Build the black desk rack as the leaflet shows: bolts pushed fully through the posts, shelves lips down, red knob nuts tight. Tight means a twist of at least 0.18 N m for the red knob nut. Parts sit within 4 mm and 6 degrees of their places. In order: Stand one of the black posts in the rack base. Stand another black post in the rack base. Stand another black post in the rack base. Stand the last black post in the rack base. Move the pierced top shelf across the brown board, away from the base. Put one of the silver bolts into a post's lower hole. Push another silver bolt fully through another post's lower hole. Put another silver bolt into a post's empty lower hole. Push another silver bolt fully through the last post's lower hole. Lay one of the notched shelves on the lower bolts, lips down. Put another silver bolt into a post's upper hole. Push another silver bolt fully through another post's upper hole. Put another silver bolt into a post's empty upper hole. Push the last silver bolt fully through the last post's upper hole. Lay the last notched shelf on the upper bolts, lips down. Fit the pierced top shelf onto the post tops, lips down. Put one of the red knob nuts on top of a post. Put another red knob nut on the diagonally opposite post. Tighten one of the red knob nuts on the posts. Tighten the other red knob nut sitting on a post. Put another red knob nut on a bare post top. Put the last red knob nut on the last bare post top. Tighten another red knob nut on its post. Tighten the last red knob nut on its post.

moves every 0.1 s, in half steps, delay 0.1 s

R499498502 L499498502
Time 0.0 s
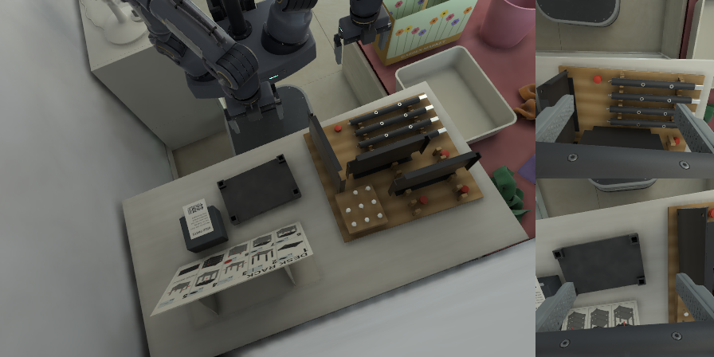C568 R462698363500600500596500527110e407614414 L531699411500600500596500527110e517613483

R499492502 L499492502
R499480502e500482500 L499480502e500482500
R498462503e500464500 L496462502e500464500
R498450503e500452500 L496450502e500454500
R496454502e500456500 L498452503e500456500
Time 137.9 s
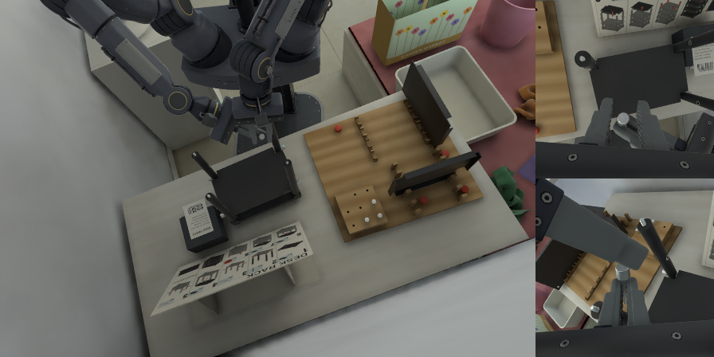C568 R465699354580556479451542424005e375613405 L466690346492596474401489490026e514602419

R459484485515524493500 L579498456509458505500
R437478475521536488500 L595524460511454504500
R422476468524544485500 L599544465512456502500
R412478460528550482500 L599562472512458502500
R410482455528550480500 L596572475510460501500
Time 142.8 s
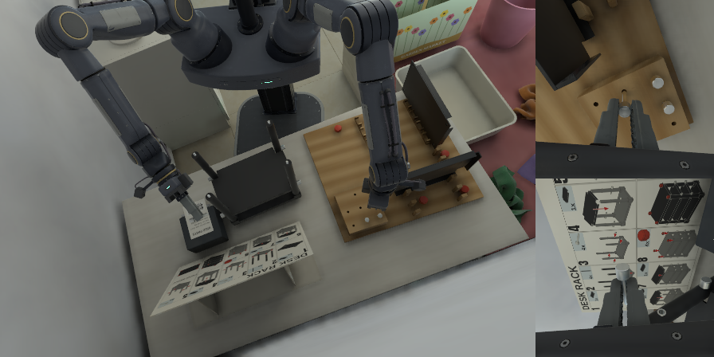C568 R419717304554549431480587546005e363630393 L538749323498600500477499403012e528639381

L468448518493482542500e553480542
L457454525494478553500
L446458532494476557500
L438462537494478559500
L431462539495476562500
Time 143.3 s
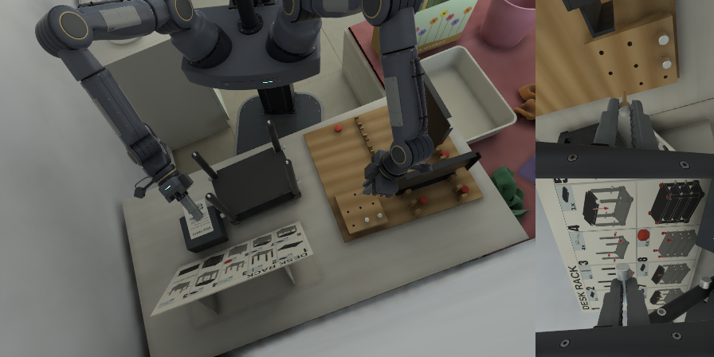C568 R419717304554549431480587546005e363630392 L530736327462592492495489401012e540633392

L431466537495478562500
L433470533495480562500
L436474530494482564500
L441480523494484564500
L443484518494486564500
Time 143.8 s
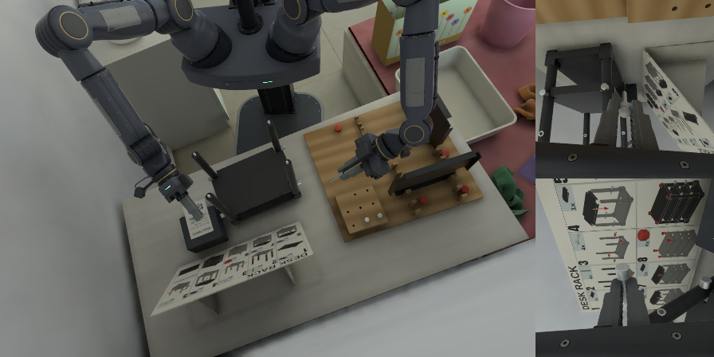C568 R419717304554549431480587546005e363630392 L513728336423559477520489403012e555637404

L449486512493488561500e549582507
L452488510492488559500e542588502
L459492509493490550500
L470494506495492537500
L483496505497496520500
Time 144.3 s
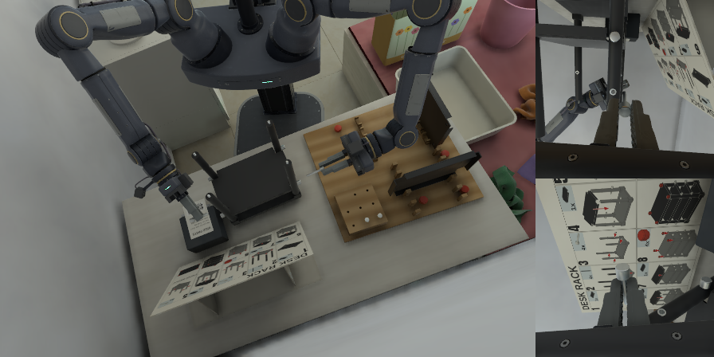C568 R419717304554549431480587546005e363630392 L500725338407511465535498406012e567657406

hold
L499498504499500502500
L499498502
R501502504 L497498503
R499516515500498500500 L492498506501500498500
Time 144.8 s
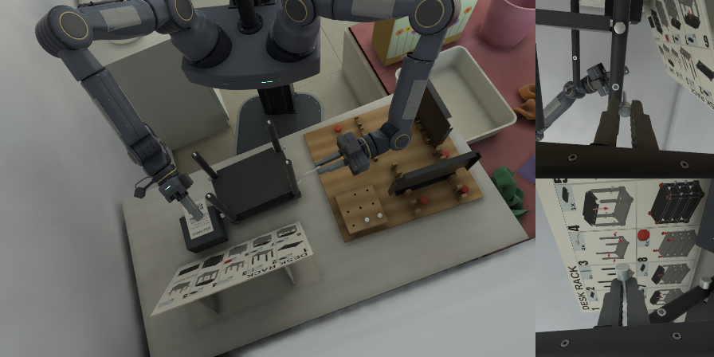C568 R419717304554549431480587546005e363630392 L498725339407502463537500407012e569662407

R499530525501496498500 L488498510
R498540529 L486498514501498498500
R499540527501496498500 L485498514501498498500
R503526520 L487498508
R506508513 L487498502
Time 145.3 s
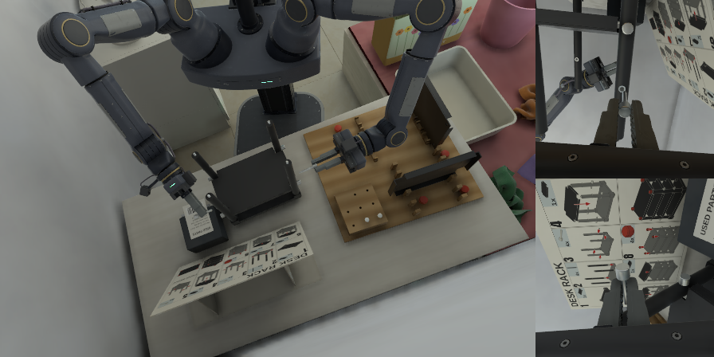C568 R419724309556549433480587546005e363633390 L495725341407503462538500407012e569661408

R510498508 L490498499
R509498505 L490498499
R509498505 L490498499
R507498505 L492498499
R503496503 L496496501
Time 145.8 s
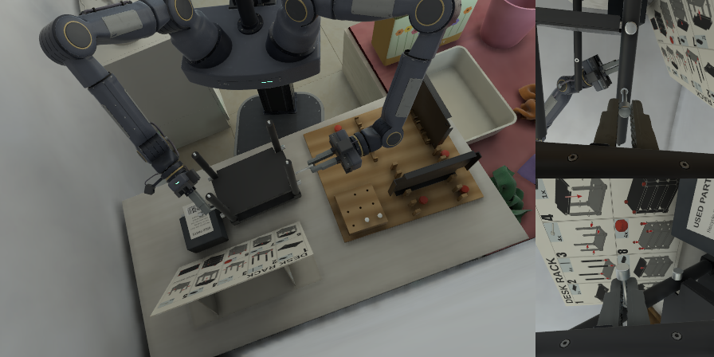C568 R421726311556549433480587546005e364634390 L493725340407503462538500407012e569662407

R501494504 L497496501
R498496506 L498496499
R497498508 L499500497
R498502506 L500502500
R499504502 L499504502
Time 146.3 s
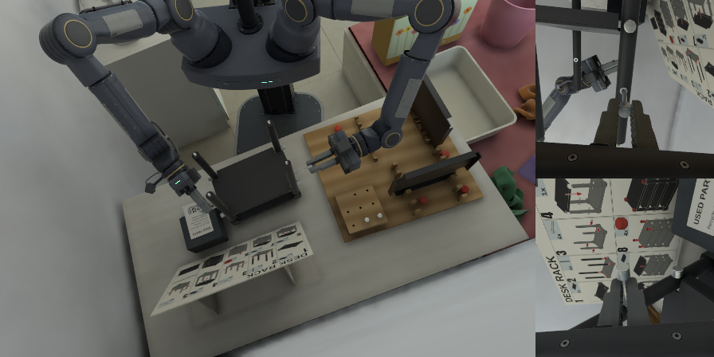C568 R421725312556549433479586546005e364633390 L492724340407503462538500407012e568662406

R501502496 L498502506
R502500494 L495500507
R503498497 L495496507
R502496501 L498494506
R499494504 L499494502
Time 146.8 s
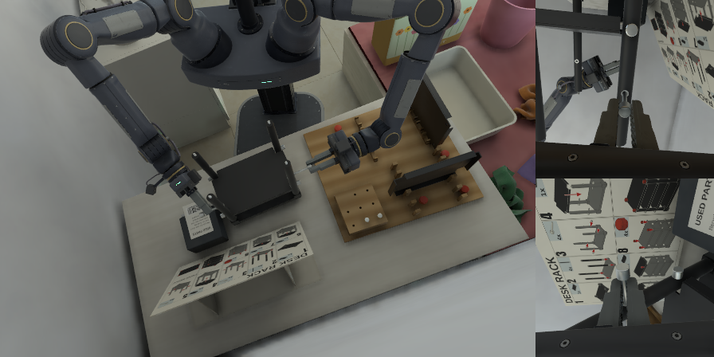C568 R422726311556548433480587546005e364634389 L492725340407503462538500407012e569662406

R500494506 L498494499
R502496507 L495496496
R508500507 L491500497
R514500509 L484500496
R517500511 L480500495
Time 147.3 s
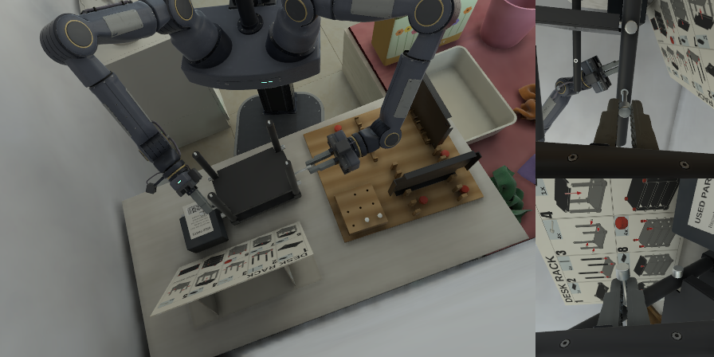C568 R422725311556549433479587546005e365633389 L491725340407504462538500407012e568662406

R521498512 L477500494
R524498511 L477498494
R518498509 L480498497
L485498499
hold
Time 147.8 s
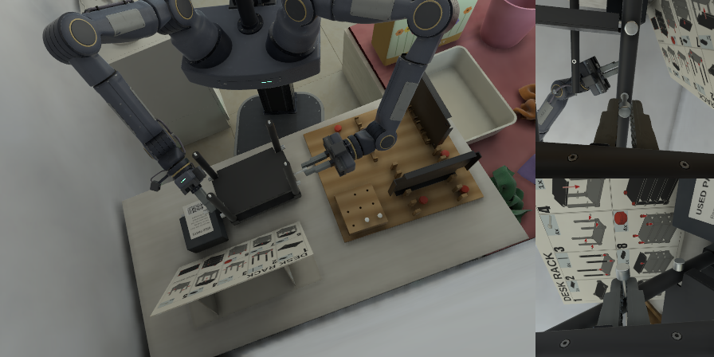C568 R425726312555549432480586546005e368632389 L488725338407503462538500407012e568663405

hold
R509498505 L497498503
R505498504 L501498504
R501498503 L501498503
R496498501501500498519
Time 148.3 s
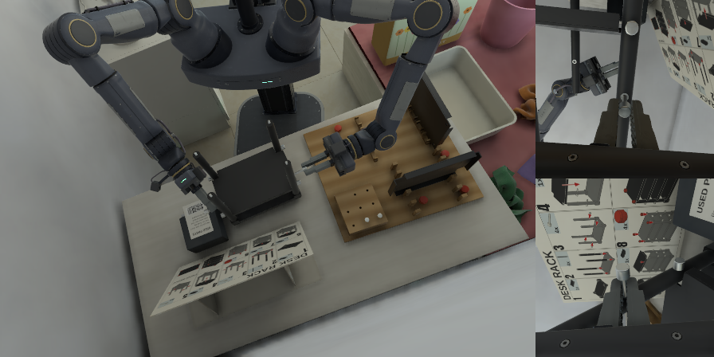C568 R425726312556549433479586546005e367632389 L489725339407503462538500407012e568663405

hold
R495498502
hold
hold
hold
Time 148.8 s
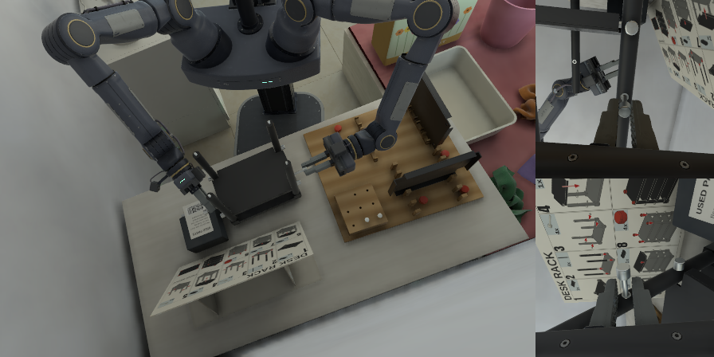C568 R425725312556549433480586546023e367632389 L489725339407503462538500407012e568663405

R497500501
R485500495
R472500490497502501500
R462500487
R464500487499504502500
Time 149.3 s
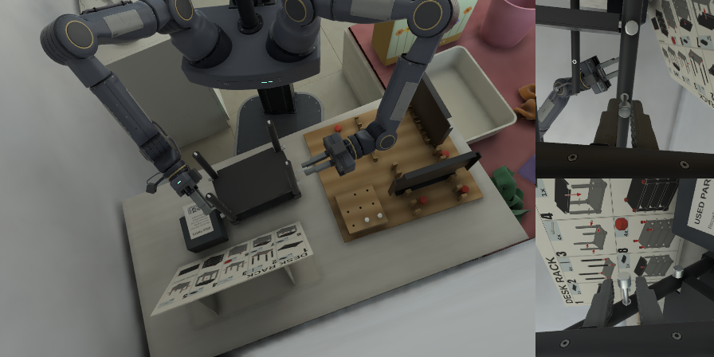C568 R421726311555548432480587545024e365633389 L489725339407504462538500407012e568663405

R476500491
hold
hold
hold
R501498503500500500477
hold
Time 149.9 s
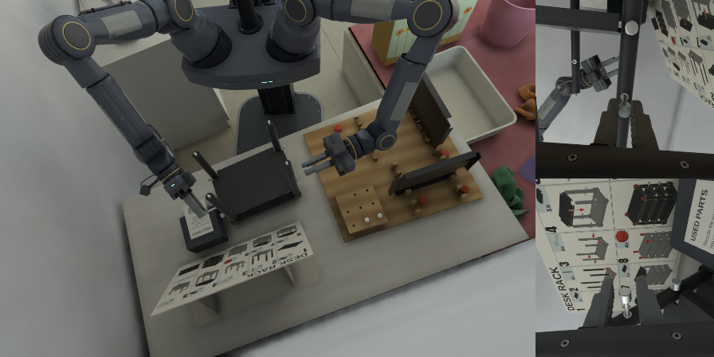C568 R417726309554549431480587546024e363634390 L489725339407503462538500407012e568663405

hold
hold
hold
hold
R501498504 L497498501
R508498507 L492498499
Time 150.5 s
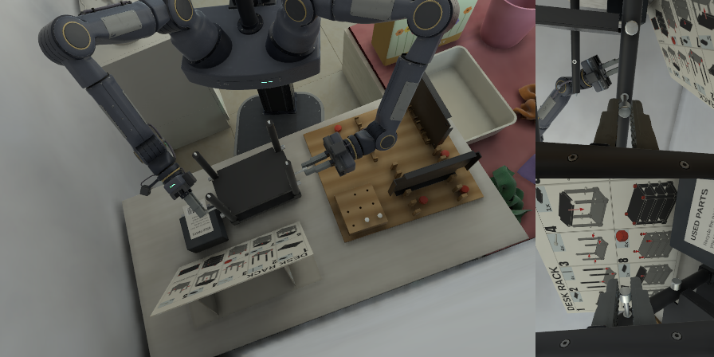C568 R417726309554549431480586546013e363634390 L489725339407503462538500407012e568663405

R517496511 L486498497
R526496511 L479498494
R535496515 L469498491
R537498515 L463498491
R537498515 L463498491
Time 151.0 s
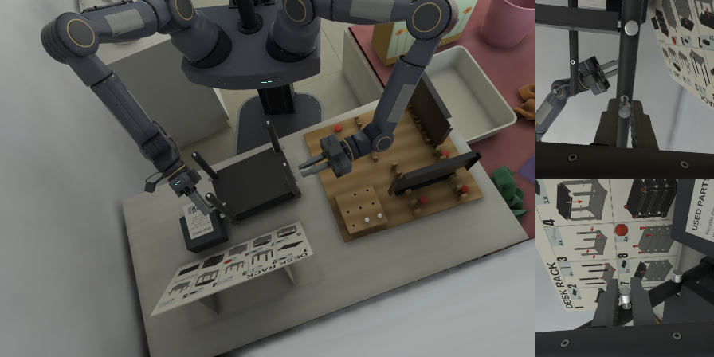C568 R421726311553549431480586546013e366632389 L486725337408503462538500407012e567664404

R535498515 L465498492
R527496514 L470498494
R523498513
hold
R520498509
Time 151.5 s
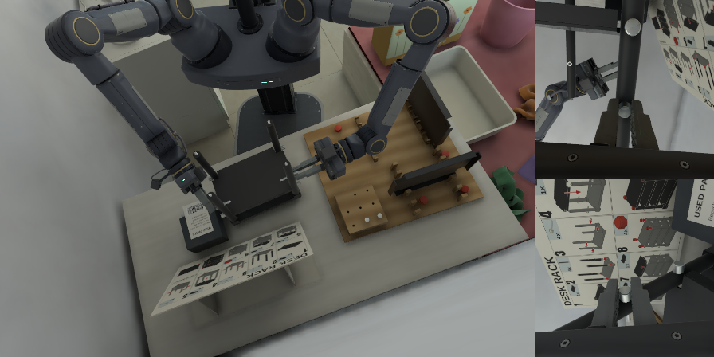C568 R425726312552549430480586546013e370631389 L482725336408504462538500408012e566665402

hold
R516498508 L485496499
R511498506 L491496501
R505498504 L495496502
R497498501 L501496504498500499500
R496498501499498497514 L502498505498500499513
R494498500
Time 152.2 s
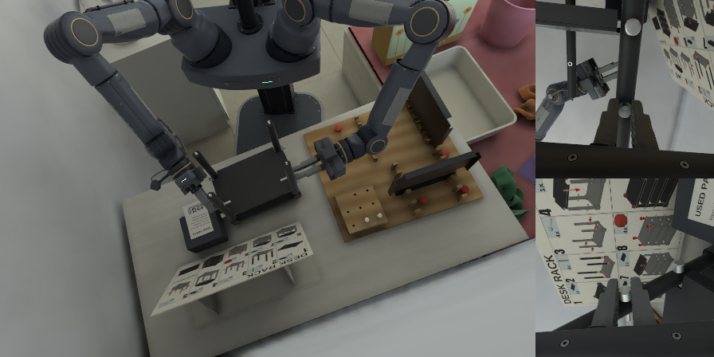C568 R425726312553549431480586546013e369632389 L482725336408504462538500407012e566665402

R497498501
hold
hold
hold
L499498502
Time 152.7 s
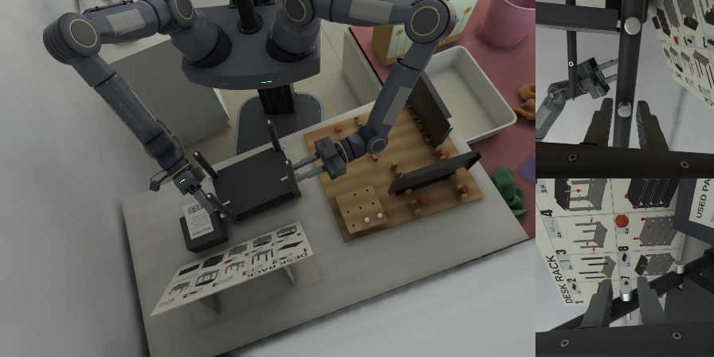C568 R424726312554548431480587546027e368632389 L483725336408504462538500407025e567665402

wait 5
R497498503
hold
hold
hold
R484498496499498502500 L516498508503500499500
R467496490497496503496 L533500514503498497500
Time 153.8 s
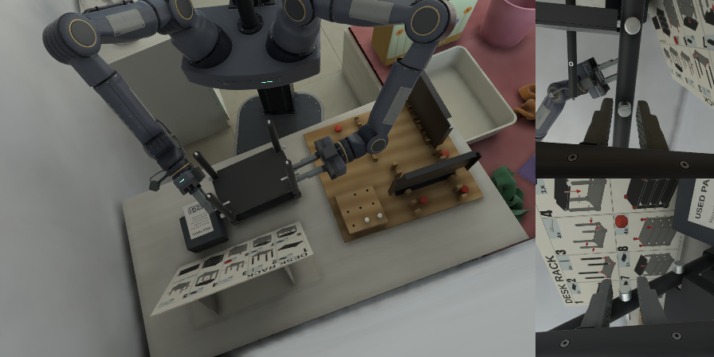C568 R424726312554548431480587546027e367632389 L483725336408504462538500407025e567665402

R455488490489490507500 L553506513510492489500
R457476495481482512500 L562512505517486483500
R466456513472470520500 L571518487527480473500e485430514
R482438532464462523500 L575526469534474465500
R501418551461456526500 L579532452538468460500
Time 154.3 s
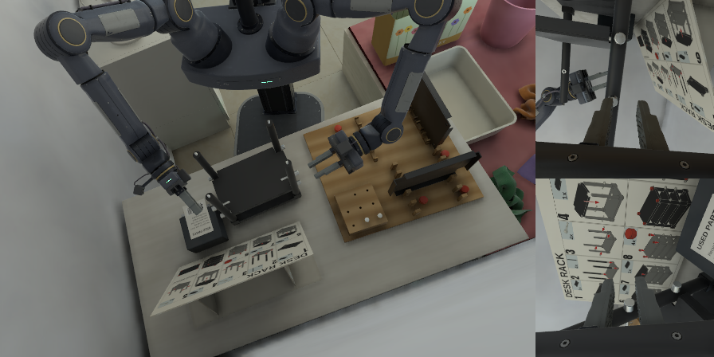C568 R415721311559545433467589531023e360632393 L496728337413519455546506412025e567654408

R519408564461456526500 L582538444538464458500
R538408573462456524500 L583540440536462460500
R552416580464454523500 L583542440534460459500
R567432586466454524500 L583546445531460462500
R578444592464454523500 L583548451528460463500
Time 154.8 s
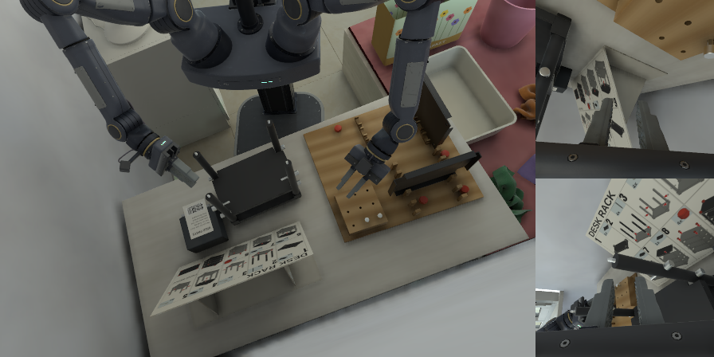C568 R421699327573539444444581483023e360618408 L518738323443562446575510434025e555639402

R581462593467456520500 L572544464522464469500
R586474597468454518500 L558536474518470474500
R590486592471456517500 L534522489510484484500
R589494585472458513500
R578496568478466509500 L501502503
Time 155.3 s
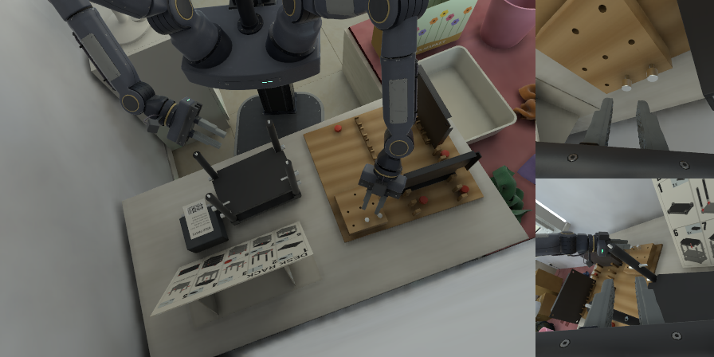C568 R442690350585540465447559439023e365610418 L534747313476582448591500458025e542636391

R562496552485474507500 L497500501500500500500
R536498530490486505500
hold
hold
hold
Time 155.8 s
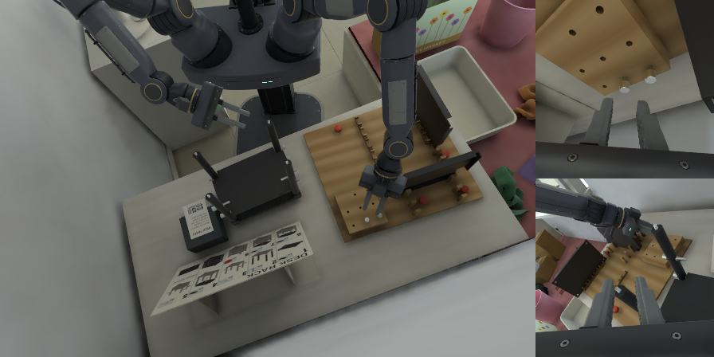C568 R456690361588542476457546423023e367609416 L535748313476582448591500459025e542637390

hold
hold
L496512494
L490526486
L488536481
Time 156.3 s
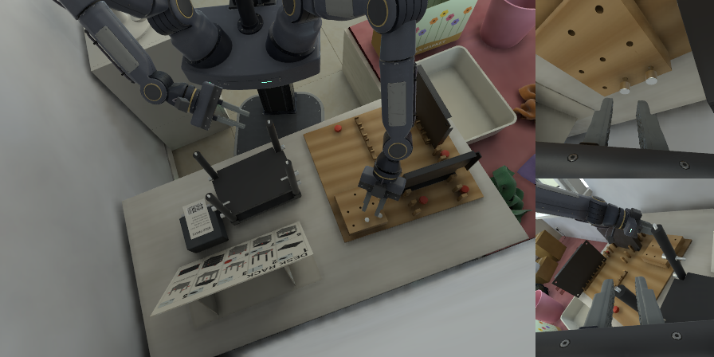C568 R455690361588541476457547423023e367609416 L534750312476582448591500458025e542638390

L488536479
L491528484
R499498504 L493516489
L497506497
hold
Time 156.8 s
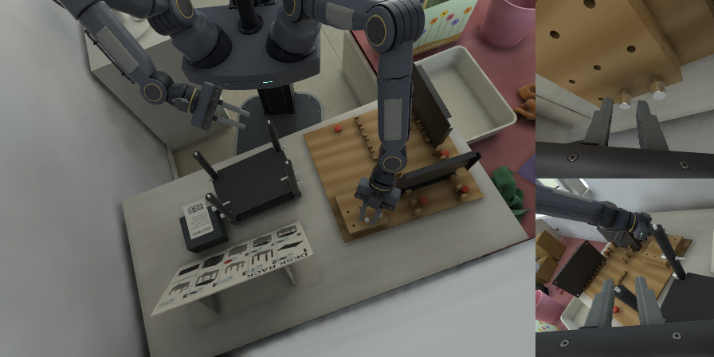C568 R455690361588541476457547423023e367609416 L532757308476582448591500458025e541645385

L499498502
L499498502500498500475
hold
L497498501
hold
hold
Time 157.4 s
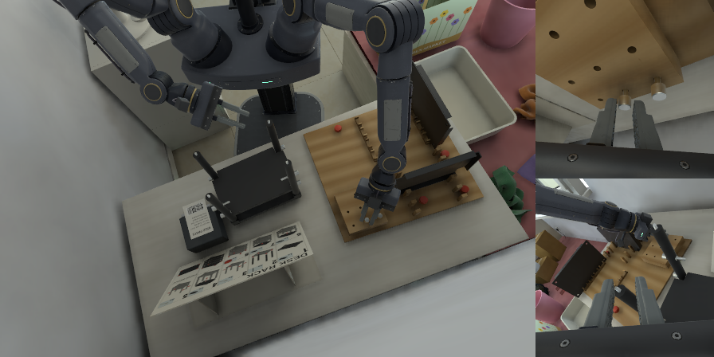C568 R455690361588541476457547423023e367609416 L532757308477582448591500459013e541646385

hold
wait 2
L499480502
L499460502
L497438503500502500500e469452508
L494424506502502501500
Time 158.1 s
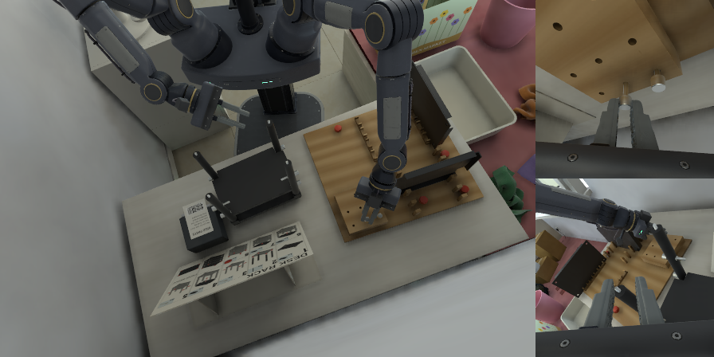C568 R455690361588541476457547423023e367609416 L532754308477582448591500459012e540643385

L484414515506502500500
L473408527511504500500
L457404538513506500500
L445406548517508500500
L433408557520508499500
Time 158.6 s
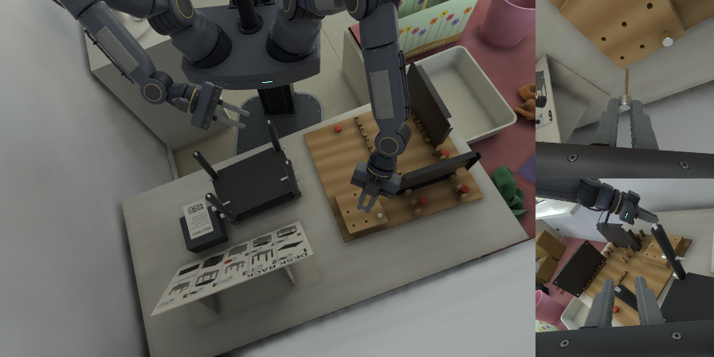C568 R455690361588541476457547423023e367609416 L527732312475585454590503456012e527625391

L429414562520506497500
L421418565518506496500
L421424565519506494500
L418428564517506493500e442456560
L415432561518504492500
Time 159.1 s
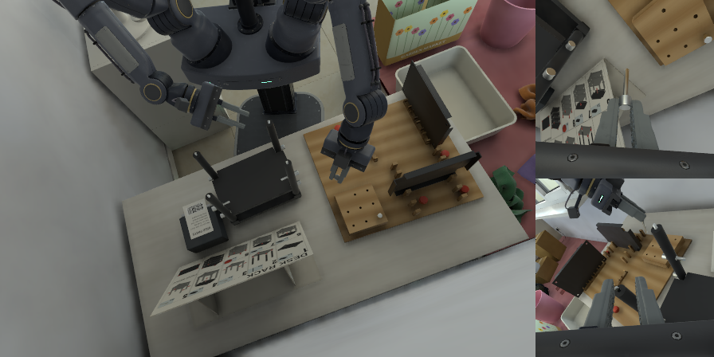C568 R455690361588541476457547423023e367609416 L508710328475592470588508452012e511607407

L408434561516504491500
L405438557515504488500
L402446554513502488500
L397448550511502487500
L398452546509500486500
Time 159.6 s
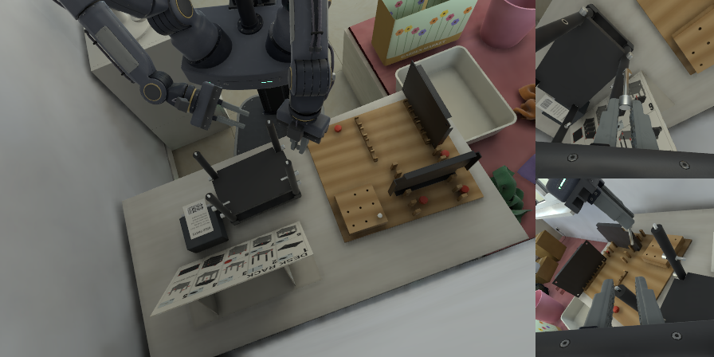C568 R455690361588541476457547423023e367609416 L485694343483597483587506451012e500600421

L400456543508500488500
L414464537506500489500e451498519
L437474528505500491500
L465484515
L489494507
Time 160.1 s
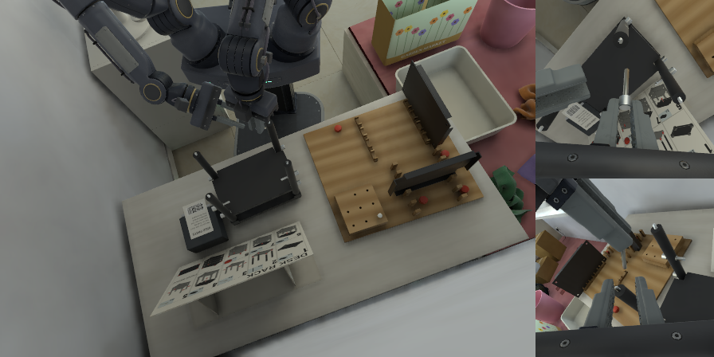C568 R455690361588541476457547423023e367609416 L462684352494599489587500451012e489598428

hold
hold
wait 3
L501500503
hold
hold
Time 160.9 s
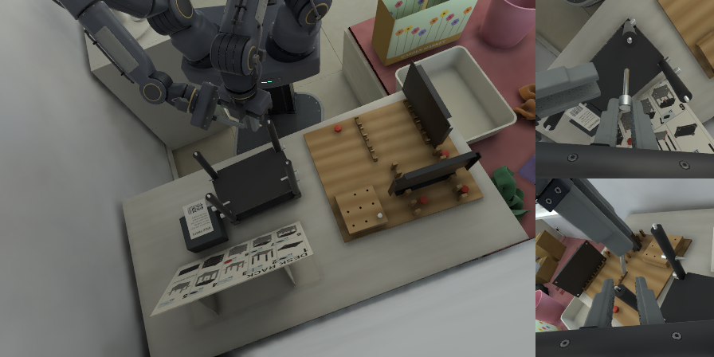C568 R455690361588541476457547423023e367609416 L460683353494599490587500451012e488598428

hold
R515498495
R527498489499498502500
R536498483
R536498483497500501500
R531498485
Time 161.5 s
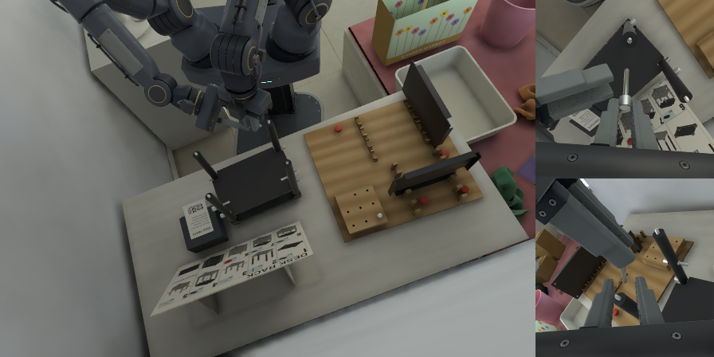C568 R459690359588542477457546422023e369610413 L460684353494599490587500451012e488598428

R520500490 L501498503
R510498495
hold
hold
R501500504500500500478
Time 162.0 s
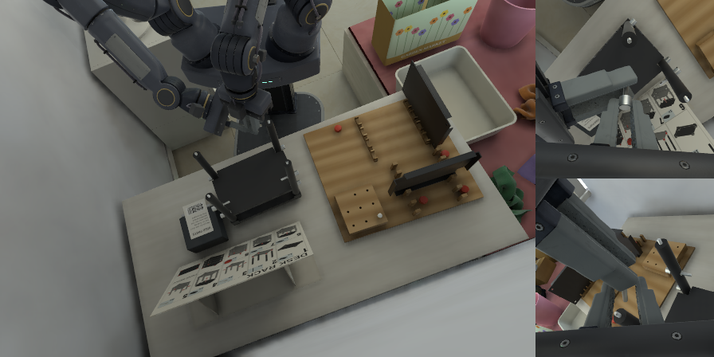C568 R464690356587542476457546422023e371611410 L460683353494599490587500451012e488598429

hold
hold
R500498500
hold
R501498503
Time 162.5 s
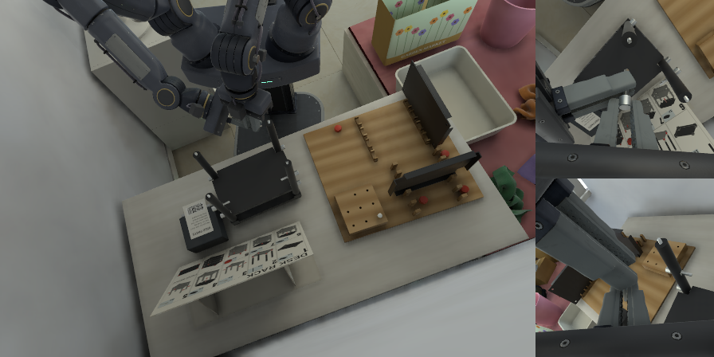C568 R464690356588542476457546422005e371612410 L460683353494599490587500451012e488598429

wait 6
L501500503500500500514
hold
hold
hold
R502498501
hold
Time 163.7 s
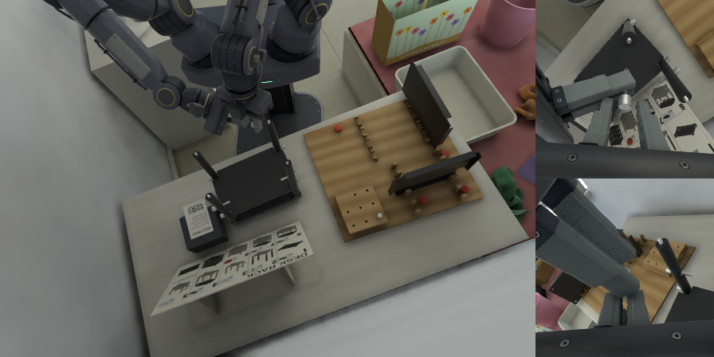C568 R464690356588542476457546422005e371611410 L461683353494599490587500451026e489598429

L499492497
L499478491
R497500503 L507472481497500501500
R492502506503500497500 L525478473496498501500
R475504510507502492500 L551498465495498502500
R454510515514506484500 L576524459495498502500
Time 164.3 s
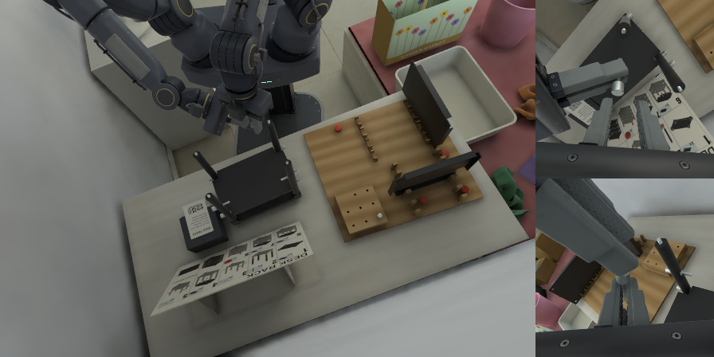C568 R464690356588541476457546423005e371612410 L462679349494599488587500451026e489598427

R429516519520510475500 L593546461494498504500
R412522521525512466500 L598558463495496502500
R403526521526514463500 L598564465495496502500
R398532517527516459500 L600568464493496502500e518518451
R397538508526518458500 L599572465493496502500
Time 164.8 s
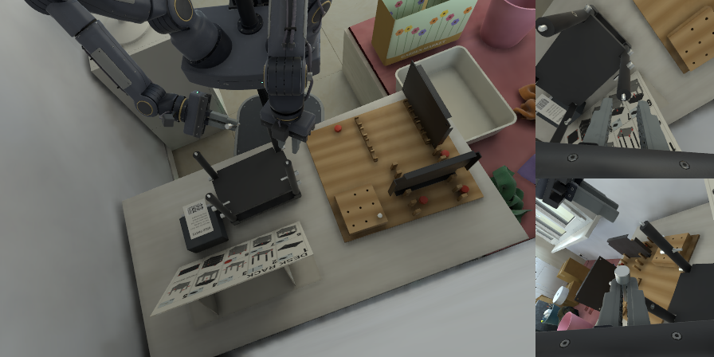C568 R445694361593525474464569437005e360617410 L485691338491598484589500454026e496600419

R400542500526518458500 L595572466493496502500
R400546488524522458500 L595578466493498502500
R404546476524526456500 L593578465493498502500
R412548460522528457500 L591580467493496502500
R424546445522530457500 L588582468492496504500
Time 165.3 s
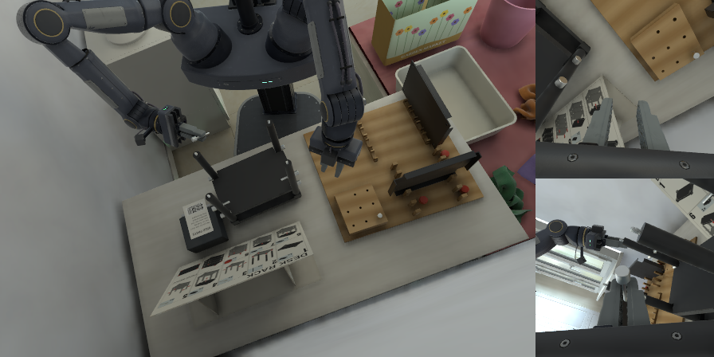C568 R421704360592499461483589457005e343636405 L507709330490597479590500455026e503608404

R443540439518528462500 L586584467492498504500
R460532441515522469500 L586586467492498504500
R475522457509516480500 L584588468492498504500
R490510480 L577588470492498504500e556576450
L567578473493498502500
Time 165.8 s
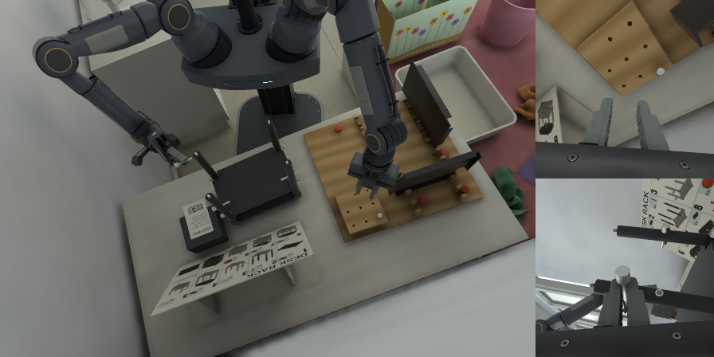C568 R405715345576478439507596475005e334657400 L532733320487595473591500458026e519623389

L553566476493498502500
L535544485
L517520495
hold
hold
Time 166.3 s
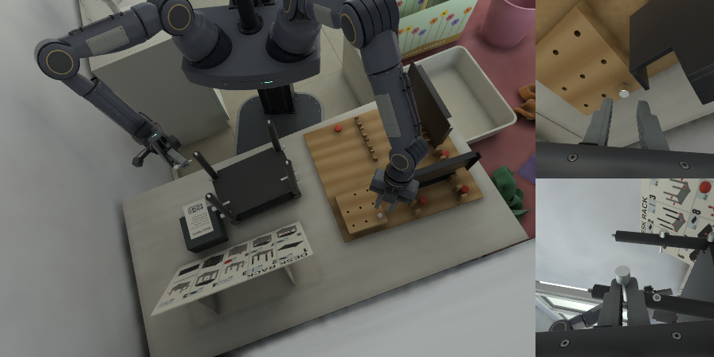C568 R405716344575478438508597475005e334657400 L544748315486594469591500459026e528636383

R499498502
hold
hold
R499498502
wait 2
L497514497
L494530492
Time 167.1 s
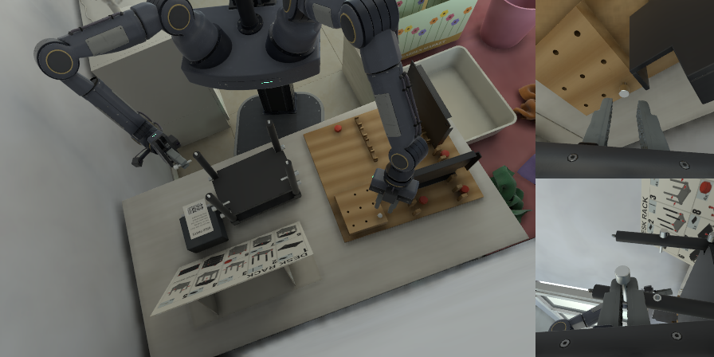C568 R404715344575478438508597475005e334657400 L543748315486594469591500459026e528636383

L493540489
L493540489
L495532490
L496522494499500502500
hold
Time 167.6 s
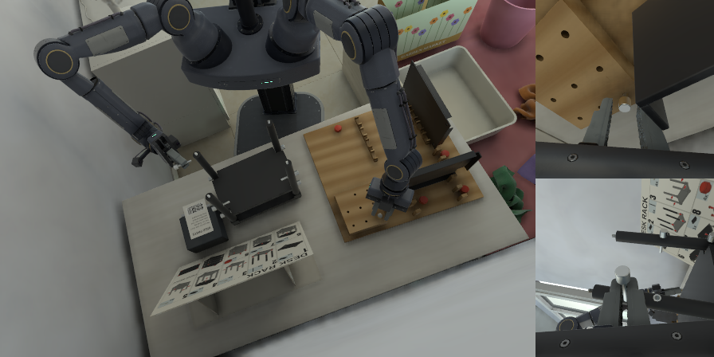C568 R404715344575478438508597475005e334657400 L542758312486594469591500459026e528644378

L499502502
hold
L499498502500500500474
hold
hold
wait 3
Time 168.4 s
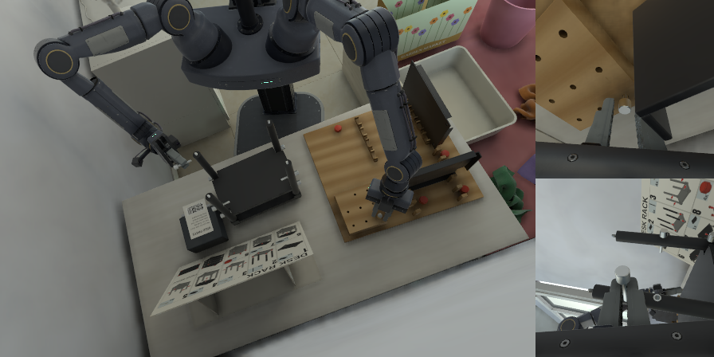C568 R404715344575478438508597475005e334657400 L542758311486594469591500459015e529645378

hold
hold
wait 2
L499482502
L499464502
R499498502 L499444502499500502500
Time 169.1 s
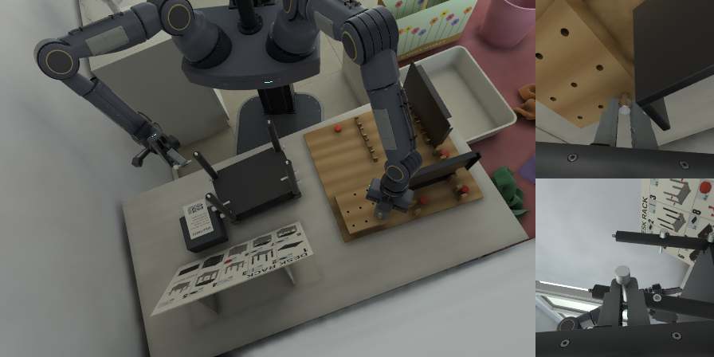C568 R405715344575478438508597475005e334657400 L542756311486594469591500459012e529644378

L496434505498500506500
L487430512495500515500
L475430523492502529500
L457438538487502542500
L441448551485502554500e566478560
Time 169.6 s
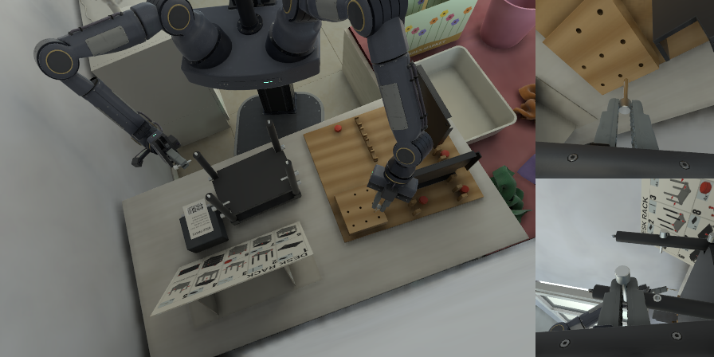C568 R404715344575478438508596475005e334657400 L538739314472589465590512458012e532634386

L428460565483502560500e570492561
L419468577480504561500
L417478583481504559500
L417480589480502561500
L419486590478500560500
